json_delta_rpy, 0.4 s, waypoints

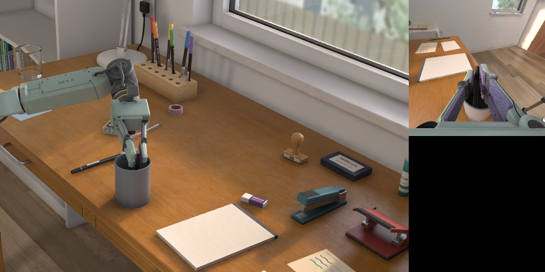R 627 233 119, 32 -87 -37, -93 -36 4, 13. Camera 860 -1062 838, -6 89 -45, 99 9 5

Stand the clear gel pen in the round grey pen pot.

{"arm": {"position": {"x": -0.3, "y": -0.3, "z": 0.4}, "rotation": {"roll": 0.1, "pitch": 0.0, "yaw": 0.0}, "grip": 0.22}}
